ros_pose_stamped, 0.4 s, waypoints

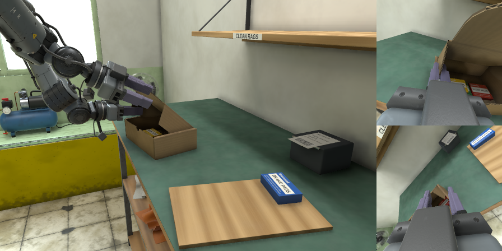R 163 -144 203, 86 -21 -47, -45 -75 -49, 43. L 239 91 95, 99 -4 -16, -3 -100 1, 6. Base. Camera -169 -836 378, 53 79 -32, 83 -56 -1
right_pose: {position: {x: 0.1626, y: -0.1443, z: 0.2027}, orientation: {x: -0.785, y: 0.342, z: -0.508, w: 0.090}}
right_gripper: {position: 0.0431}
left_pose: {position: {x: 0.2390, y: 0.0910, z: 0.0947}, orientation: {x: 0.761, y: -0.009, z: 0.648, w: 0.016}}
left_gripper: {position: 0.0061}
base: {forward: 0.0000, left: 0.0000, turn_left: 0.000}

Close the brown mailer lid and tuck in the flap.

right_pose: {position: {x: 0.1916, y: -0.1061, z: 0.2571}, orientation: {x: -0.746, y: 0.518, z: -0.389, w: 0.152}}
left_pose: {position: {x: 0.2391, y: 0.0910, z: 0.0945}, orientation: {x: 0.761, y: -0.009, z: 0.648, w: 0.016}}
left_gripper: {position: 0.0001}
